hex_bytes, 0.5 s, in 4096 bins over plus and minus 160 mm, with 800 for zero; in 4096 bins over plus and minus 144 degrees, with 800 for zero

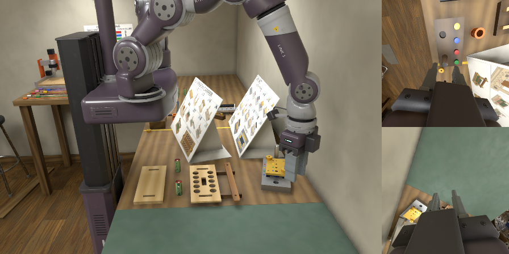R 251 410 656, 0 100 1, -74 1 -67, 32. L -219 497 1523, 1 100 -1, 97 -1 -25, 39. Base. Camera 1488, -1 39 92, 100 3 0

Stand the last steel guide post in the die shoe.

800800800800800800A868017EF80C80080080096D800800800
